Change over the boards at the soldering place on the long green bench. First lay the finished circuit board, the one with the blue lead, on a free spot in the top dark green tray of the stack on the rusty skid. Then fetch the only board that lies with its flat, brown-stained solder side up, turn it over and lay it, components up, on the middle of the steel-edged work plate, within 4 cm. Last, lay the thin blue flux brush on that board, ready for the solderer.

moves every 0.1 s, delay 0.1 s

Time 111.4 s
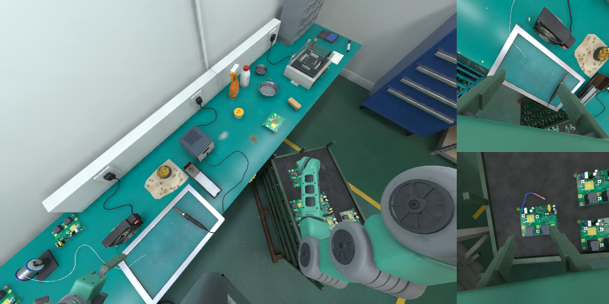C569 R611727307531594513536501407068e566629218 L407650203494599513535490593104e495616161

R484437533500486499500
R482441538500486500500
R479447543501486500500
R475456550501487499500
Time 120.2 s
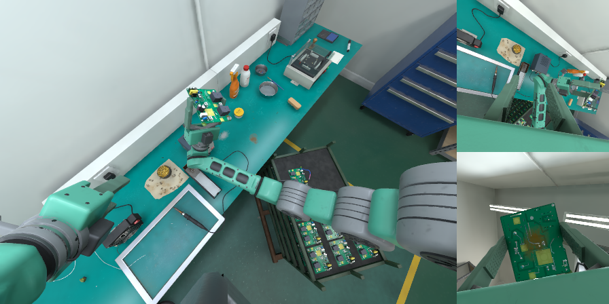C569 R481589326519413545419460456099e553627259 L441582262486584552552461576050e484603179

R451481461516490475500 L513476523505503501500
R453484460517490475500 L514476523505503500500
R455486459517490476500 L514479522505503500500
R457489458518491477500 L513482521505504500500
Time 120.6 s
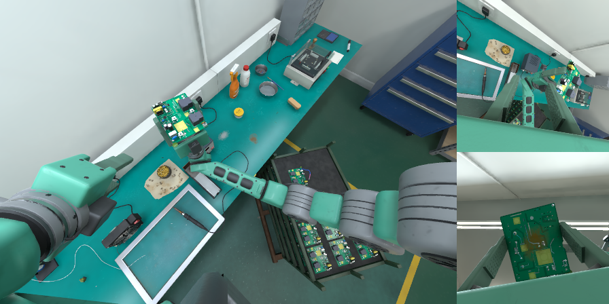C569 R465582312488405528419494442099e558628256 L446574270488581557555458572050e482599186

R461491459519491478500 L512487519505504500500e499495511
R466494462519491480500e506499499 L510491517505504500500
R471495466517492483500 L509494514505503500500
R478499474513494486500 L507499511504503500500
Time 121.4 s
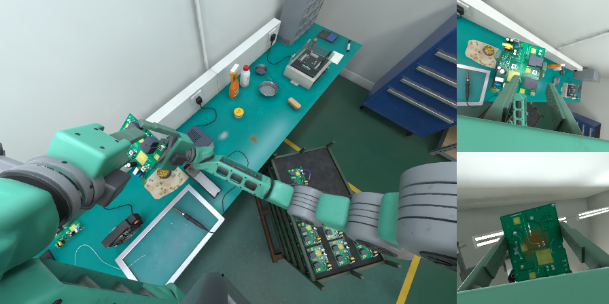C569 R442579287447417485440550438099e561628255 L453568281493575566561451563050e481599192

hold
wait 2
R501499501
hold
hold
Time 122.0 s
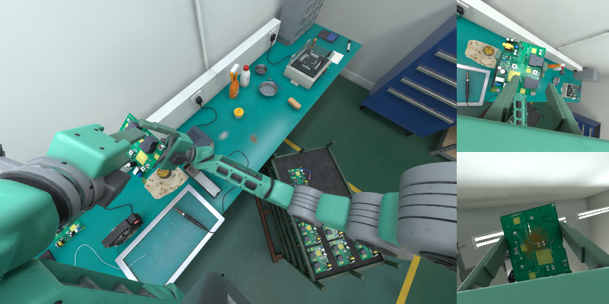C569 R442578287446417485440550438099e561628255 L453568281493575566560451563050e481599192

hold
L501506504
L502512507
L504517510
L505518510
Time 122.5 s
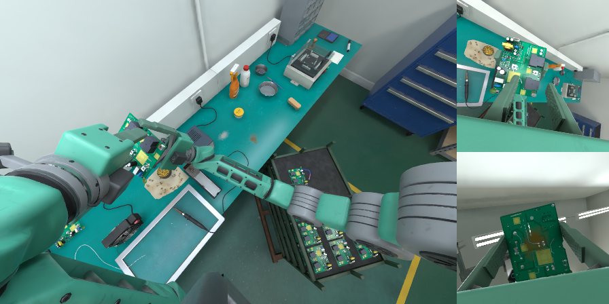C569 R442578287446417485440550438099e561628255 L453570283492575566560451563050e482601192

L505517509
L504514507
L503508504
hold
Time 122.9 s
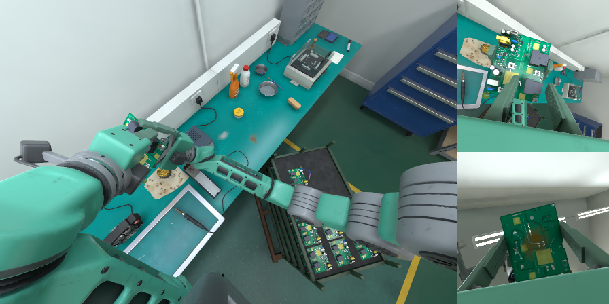C569 R442578287446417485440550438099e561628255 L455577286493575566560451563050e483604192

hold
L500501500500500500460
L500500500500500500460
L500500500500500500460
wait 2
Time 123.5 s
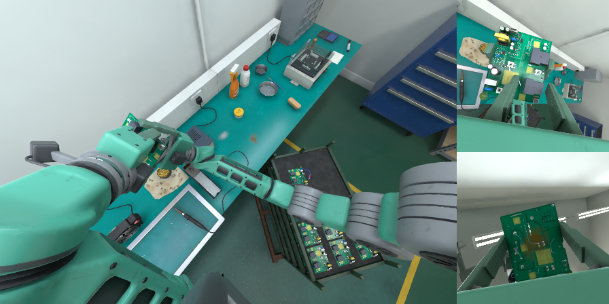C569 R442578287446417485440550438099e561628255 L456578286492575566561451563050e484605192

L500500500500500500460
L500500500500500500464
R500499501
hold
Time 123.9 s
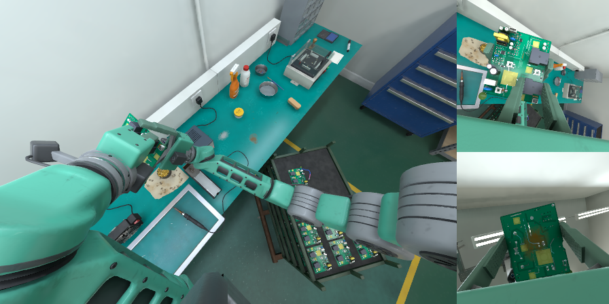C569 R442578287446417485440550438099e561628255 L456578287492575566561451563031e484605192

hold
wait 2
R500500501499500500510
hold
hold
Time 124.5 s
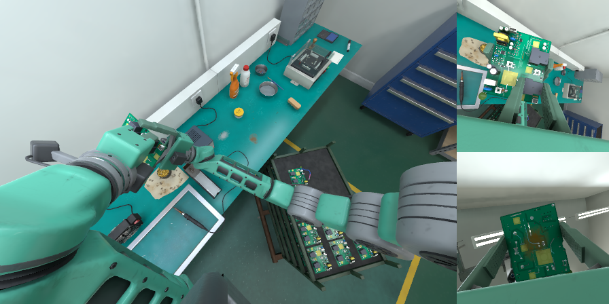C569 R442578287446417485440550438099e561628255 L456578287493575566561451562030e484605192

hold
hold
R500500500
R502503500 L499498499
R506510501 L498495498
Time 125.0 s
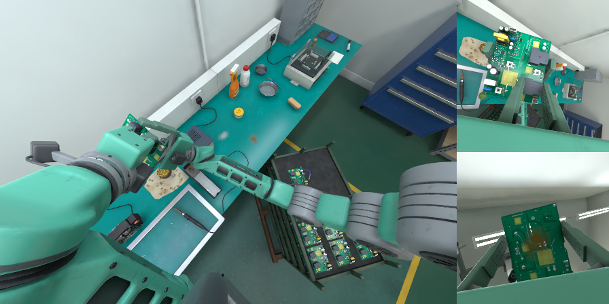C569 R442578287446417485440550438104e561628255 L455578286493575566560451563030e484605191

R512514507498500502500 L497493496
R518514514496501505500 L497491495
R523508524491502509500 L496490494
R527502533486503514500 L495491493
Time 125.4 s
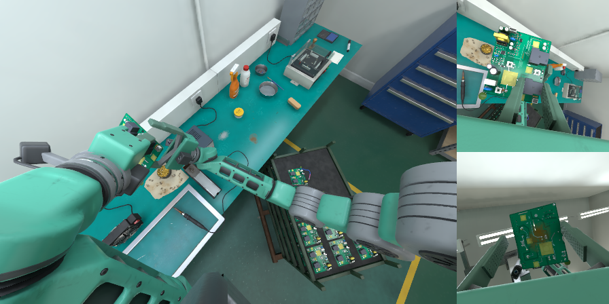C569 R447582290449415488438547437104e563628255 L455576285493575566561451563030e483604192

R532498541482504518500 L492493491
R535498545480505520500 L490497489
R538500547479506521500 L486500485
R539502547479507521500 L483503480
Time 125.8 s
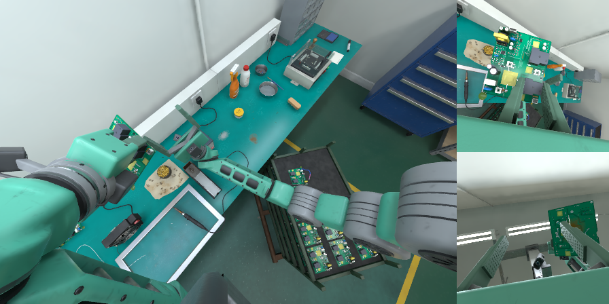C569 R458583304468406509428518433104e562629255 L452573282493575566560451563030e482603191

R540504545479507521500 L479504476
R541506544480507522500 L476506474
R542509542480507522500 L474508472
R542511541480507522500 L475512470499500501500
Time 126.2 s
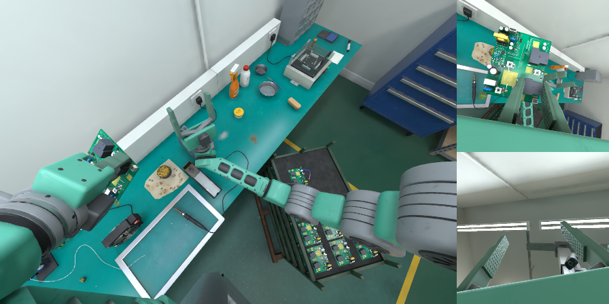C569 R474584322497407537423479440104e559629256 L444575273493575566560451562030e480604186

R543513540480507523500 L478517469498499501500e504507479
R543515538481507523500 L482521469496499502500e508508479
R542517537481507523460 L486526471495499502500e512509479
R542519536480508523460 L490530472494498503500e516511479
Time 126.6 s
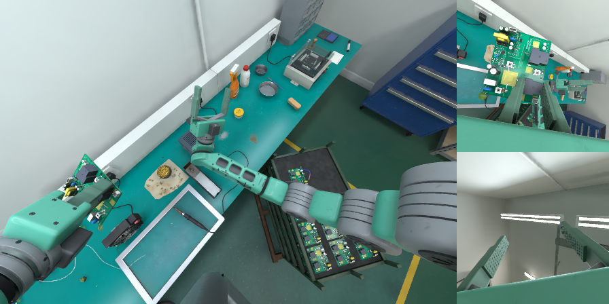C569 R491589338527423558430443458104e557628258 L435581261491576564561453564030e480608178

R542520534480508523460 L495533474494498503500
R542521533481507523500 L498535475493498504500
R541523531481507523500 L500536477493498504500
R540525530481507523460 L501536477492497504500
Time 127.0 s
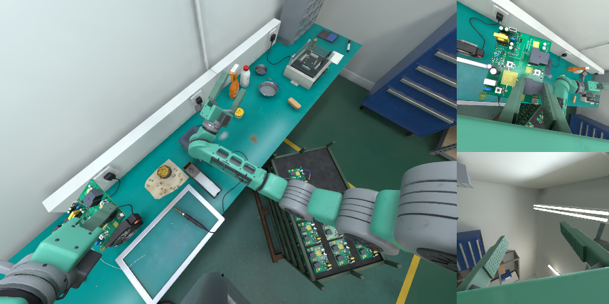C569 R505596350550448569445419479103e556627260 L433592252487580559561459568030e487612170

R538525528482506523460 L501536478492497504500
R537527527482506523460 L501536478493498504500
R536527525482506524460 L502537477493498504500
R534528524482505524460 L502536477493497504500
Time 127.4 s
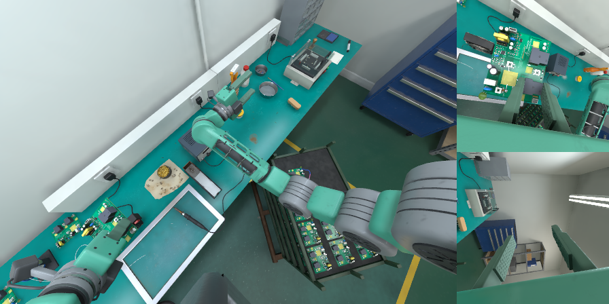C569 R523607363568489572476403509066e555625263 L433608242480585549560471574030e496617161

R533528523483505524463 L501536477492497504500
R531530521483504524500 L501536478492498504500
R528530520483504525500 L501535478493498504500
R527530519484503525500 L501535477493497504500
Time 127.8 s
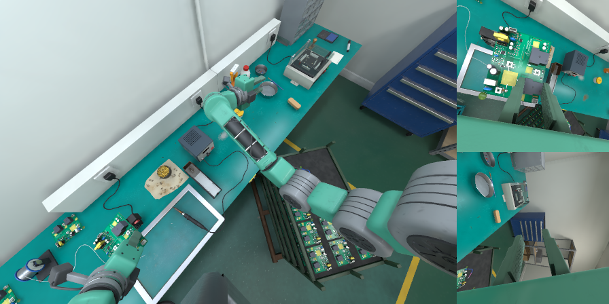C569 R536619372571528565509406532030e556623267 L434622233474588540559482579030e505620152

R525530518484503526500 L501536478493497504500
R523530517485502526500 L501537480494498504500
R520529516486501527500 L501538483495498503500
R518530515487501527500e508498508 L500538485495498502500e515504484
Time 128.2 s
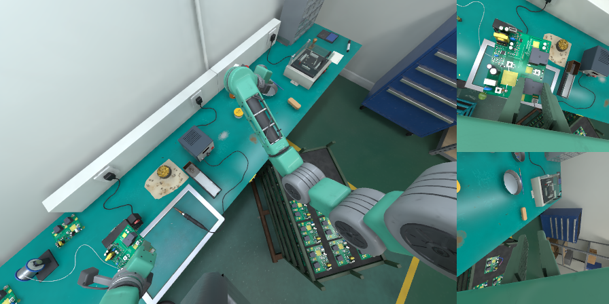C569 R546630380557564552540423550020e559622273 L434637224468590531557492582030e513621143

R516530514487500527500e513497515 L501539487496499502500e512503486
R514528514488500527500 L500538489496499502500
R512526514489499528500 L501537492497499502500
R509526513491499528500 L500534495
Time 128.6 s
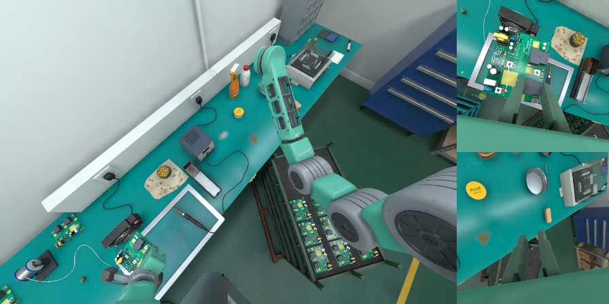C569 R552640385533586540562448560020e564620279 L434649219466590526556497583030e519621138

R506524511492499527500 L500530497
R505522509493499526500 L500525498
R504518508495499522500 L500519499
R503512506497499515500 L500513500
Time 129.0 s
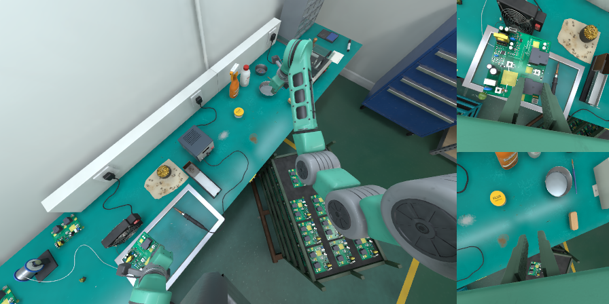C569 R556651390495596527575486565020e571620284 L434664217465591524555500583030e521621135

R501507503498499509500 L499507500
R500503502 L499503500
hold
R500500500500500500500
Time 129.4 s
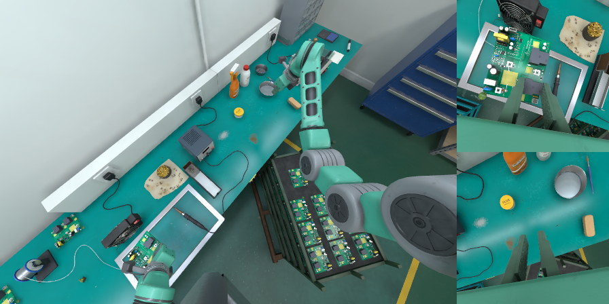C569 R557655392480595523575500566020e574619286 L434667217465590524555500583030e522621134

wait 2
L500500500
R500503500 L500503500
R499509500e500510500 L500509500e499508500
R499517500e500518500 L500516500e499516500
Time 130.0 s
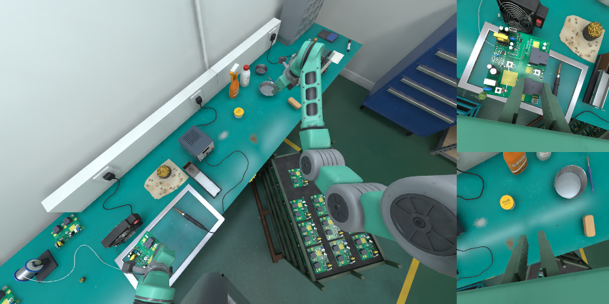C569 R557655392480595523575500566020e574619286 L434668217465590524555500583030e522621134

R500523500e500525501 L500522499e499525500
R500526500e500526500 L500525500e500527500
R500531500e500528499 L500531500e500527499
R500532500e500527499 L500531500e500526499
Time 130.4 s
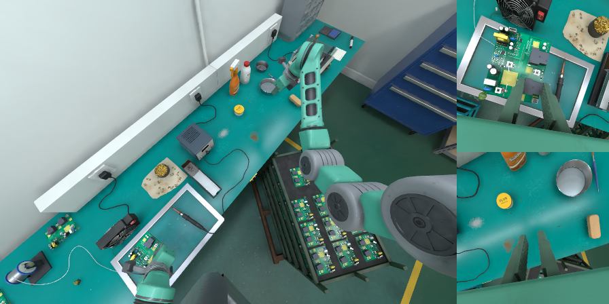C569 R558656392480595523575500566020e574620287 L434669218465591524556500583030e521622135

R500529500e500526499 L500528500e500526500
R500526500e500525500 L500525500e499525500
R500524500e500525500 L500524500e499525500
R500525500e500526500 L500525500e499525500
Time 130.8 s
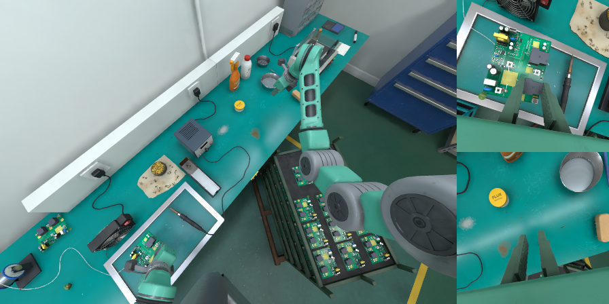C569 R559659392480595523575500566020e576622286 L437672217465590524555500583030e524623134

R500524500e500525500 L500524500e499525500
R500524500e500525500 L500524500e499525500
R500524500e500525500 L500523500e499525500
R500525500e500525500 L500524500e499525500
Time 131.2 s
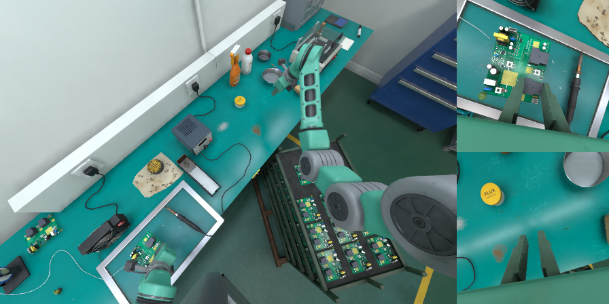C569 R557660388480595523575500566020e574624282 L435674213465591523555500584030e523625131

R500523500e500524500 L500522500e499524500
R500518500e500523501 L500518500e499523500
R500511500e500516501 L499510500e499517501
hold
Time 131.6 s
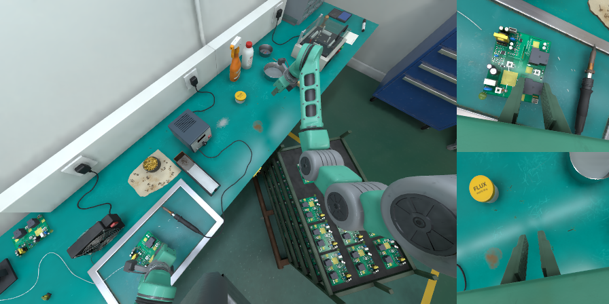C569 R559657390480595523576500565020e575622284 L435670217465591524556500583030e521624133

hold
hold
hold
hold
